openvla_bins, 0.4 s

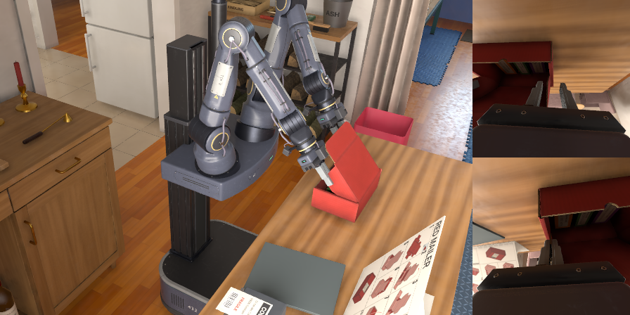R 295 74 1500, 55 83 12, 55 -47 70, 2. L 378 -62 1659, 47 87 14, 63 -44 64, 34. Base. Camera 990, 3 -83 -55

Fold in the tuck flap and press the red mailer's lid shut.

128 128 128 128 128 128 0 140 103 127 161 181 171 93 128 128 128
